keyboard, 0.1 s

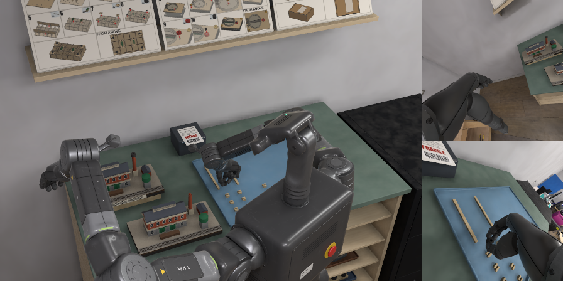R 68 1399 1601, 0 100 0, 62 0 79, 10, tips 15 34 124, 24 57 125, 6 60 126, -10 41 60, -20 38 55. L -335 953 1035, 0 100 0, 71 0 -71, 96, tips 15 12 123, 21 -106 124, 4 -106 125, -13 -107 122, -28 -104 102. Base. Camera 1454, 1 60 80, 100 -1 0

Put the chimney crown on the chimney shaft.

R> a9 r9 s9 x10
